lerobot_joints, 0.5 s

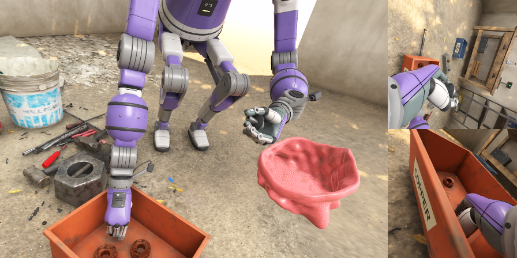R joints 58 9 -7 25 4 0 9, 480 -274 32, -5 -4 -100, 99 -10 -4, 20, tips 15 22 125, 15 72 126, 6 43 73, -10 41 65. L joints 42 25 -26 100 107 -32 54, 520 -4 441, 12 -91 39, -66 22 72, 4, tips 14 -33 123, 17 -59 124, 7 -45 63, -11 -43 56. Torso joints 18. Camera 881 -257 652, -80 29 -52, 24 96 16
{"right_j1.pos": 57.9, "right_j2.pos": 9.1, "right_j3.pos": -7.2, "right_j4.pos": 24.6, "right_j5.pos": 4.3, "right_j6.pos": -0.4, "right_j7.pos": 9.2, "right_grip.pos": 21, "right_thumb_x.pos": 15.2, "right_thumb_y.pos": 22.4, "right_thumb_z.pos": 124.6, "right_index_x.pos": 15.3, "right_index_y.pos": 71.6, "right_index_z.pos": 125.7, "right_middle_x.pos": 6.2, "right_middle_y.pos": 43.3, "right_middle_z.pos": 73.1, "right_ring_x.pos": -10.4, "right_ring_y.pos": 41.0, "right_ring_z.pos": 64.8, "left_j1.pos": 42.5, "left_j2.pos": 25.1, "left_j3.pos": -25.9, "left_j4.pos": 99.5, "left_j5.pos": 107.2, "left_j6.pos": -32.2, "left_j7.pos": 53.5, "left_grip.pos": 4, "left_thumb_x.pos": 14.4, "left_thumb_y.pos": -33.0, "left_thumb_z.pos": 123.2, "left_index_x.pos": 16.7, "left_index_y.pos": -59.3, "left_index_z.pos": 124.5, "left_middle_x.pos": 6.7, "left_middle_y.pos": -45.0, "left_middle_z.pos": 63.1, "left_ring_x.pos": -10.7, "left_ring_y.pos": -43.1, "left_ring_z.pos": 55.9, "t1.pos": 17.9}

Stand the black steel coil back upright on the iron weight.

{"right_j1.pos": 52.5, "right_j2.pos": 9.6, "right_j3.pos": -5.2, "right_j4.pos": 36.5, "right_j5.pos": 3.8, "right_j6.pos": -7.0, "right_j7.pos": 8.6, "right_grip.pos": 26, "right_thumb_x.pos": 15.4, "right_thumb_y.pos": 18.2, "right_thumb_z.pos": 124.3, "right_index_x.pos": 15.0, "right_index_y.pos": 75.1, "right_index_z.pos": 125.0, "right_middle_x.pos": 6.2, "right_middle_y.pos": 43.2, "right_middle_z.pos": 74.6, "right_ring_x.pos": -9.5, "right_ring_y.pos": 40.4, "right_ring_z.pos": 65.6, "left_j1.pos": 42.4, "left_j2.pos": 25.1, "left_j3.pos": -25.9, "left_j4.pos": 99.6, "left_j5.pos": 107.2, "left_j6.pos": -32.2, "left_j7.pos": 53.6, "left_grip.pos": 1, "left_thumb_x.pos": 15.0, "left_thumb_y.pos": -40.2, "left_thumb_z.pos": 121.5, "left_index_x.pos": 17.4, "left_index_y.pos": -52.6, "left_index_z.pos": 122.8, "left_middle_x.pos": 6.7, "left_middle_y.pos": -45.0, "left_middle_z.pos": 63.1, "left_ring_x.pos": -10.8, "left_ring_y.pos": -43.2, "left_ring_z.pos": 55.9, "t1.pos": 17.9}
